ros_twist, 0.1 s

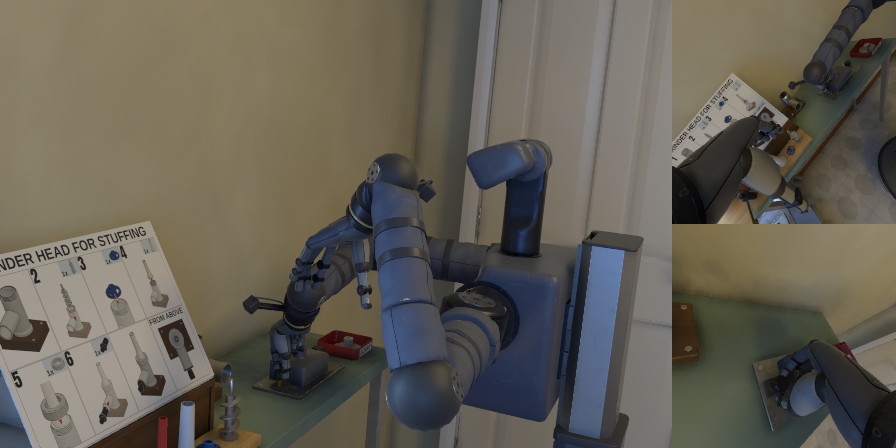R 494 61 43, 0 0 -100, 68 -74 0, 10, tips 8 29 123, 16 64 125, 7 44 63, -10 41 56, -22 41 52. L 251 350 317, 0 0 -100, -94 34 0, 96, tips 15 12 123, 21 -106 124, 4 -106 125, -13 -107 122, -28 -104 102. Base. Camera -262 1520 669, 40 -90 -19, -91 -42 7

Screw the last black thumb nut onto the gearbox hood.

right_twist: {linear: {x: 0.004, y: 0.001, z: 0.004}, angular: {x: 0.00, y: 0.00, z: 0.00}}
right_gripper: {position: 0.011}
right_thumb: {thumb_x: -0.004, thumb_y: -0.023, thumb_z: 0.001}
right_index: {index_x: 0.002, index_y: 0.020, index_z: 0.003}
right_middle: {middle_x: 0.000, middle_y: 0.000, middle_z: 0.000}
right_ring: {ring_x: 0.000, ring_y: 0.000, ring_z: 0.000}
right_little: {little_x: 0.000, little_y: 0.000, little_z: 0.000}
left_twist: {linear: {x: 0.000, y: 0.000, z: 0.000}, angular: {x: 0.00, y: 0.00, z: 0.00}}
left_gripper: {position: 0.096}
left_thumb: {thumb_x: 0.000, thumb_y: 0.000, thumb_z: 0.000}
left_index: {index_x: 0.000, index_y: 0.000, index_z: 0.000}
left_middle: {middle_x: 0.000, middle_y: 0.000, middle_z: 0.000}
left_ring: {ring_x: 0.000, ring_y: 0.000, ring_z: 0.000}
left_little: {little_x: 0.000, little_y: 0.000, little_z: 0.000}
cmd_vel: {linear: {x: 0.000, y: 0.000}, angular: {z: 0.00}}
